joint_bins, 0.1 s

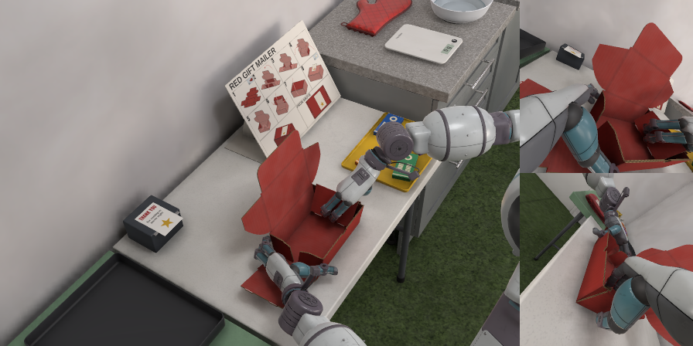R joints 32 40 -42 106 54 -45 -48, 605 -95 40, 39 2 -92, 20 98 11, 48, tips 22 26 153, 30 94 154, 5 93 154. L joints 19 37 -31 95 88 -21 15, 613 97 41, 6 -89 -45, -100 -6 1, 119, tips 20 43 131, 30 -155 134, 6 -154 137. Torso joints 540. Base. Camera 22 942 1338, 46 -55 -69, -81 -58 -8

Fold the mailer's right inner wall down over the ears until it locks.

128 128 128 128 128 128 128 99 128 128 128 128 127 128 128 128 128 128 128 128 128 128 128 128 255 128 128 128 128 128 128 128 128 128 128 128 128 128
